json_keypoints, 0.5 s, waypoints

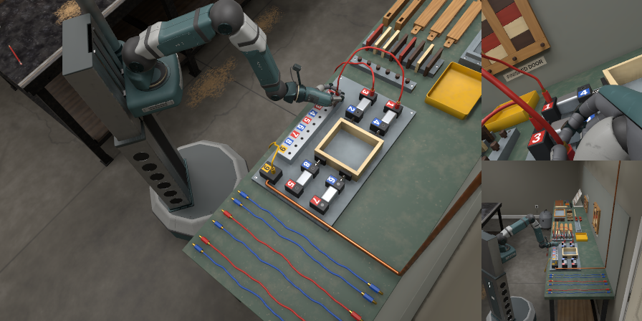R 690 -162 903, 86 34 -38, 37 -93 1, 0, tips 19 37 104, 20 54 106, 6 44 64. Base. Camera 327 -1014 2100, -3 50 -87, 96 -22 -16
{"arm": {"points": [586.4, -202.9, 948.6, 686.1, -152.9, 903.4, 693.5, -171.5, 903.5], "thumb": [19.2, 36.8, 104.2], "index": [19.6, 53.9, 106.3], "middle": [6.5, 43.7, 64.3]}, "base": [0.0, 0.0, 0.000]}

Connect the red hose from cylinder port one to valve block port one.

{"arm": {"points": [556.5, -209.8, 973.1, 649.6, -145.7, 923.5, 669.4, -199.6, 924.2], "thumb": [14.6, 11.9, 111.8], "index": [14.6, 84.8, 112.7], "middle": [6.5, 44.0, 74.3]}}
